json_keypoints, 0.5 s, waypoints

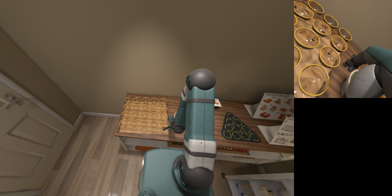R 404 21 199, 0 1 -100, 100 1 0, 96, tips 15 -12 123, 21 106 124, 4 106 125. Base. Camera 16 180 1014, 63 6 -77, 10 -100 0
{"arm": {"points": [404.4, 19.8, 318.9, 346.4, 20.4, 198.9, 462.4, 21.1, 198.8], "thumb": [15.0, -12.0, 123.1], "index": [21.2, 105.6, 124.3], "middle": [4.0, 106.3, 125.3]}, "base": [0.0, 0.0, 0.000]}

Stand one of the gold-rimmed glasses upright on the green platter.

{"arm": {"points": [423.7, 40.6, 325.3, 367.0, 38.3, 205.3, 480.3, 44.9, 205.3], "thumb": [15.0, -2.8, 126.1], "index": [21.2, 100.3, 126.4], "middle": [4.0, 103.2, 126.3]}, "base": [0.0, 0.0, -0.002]}
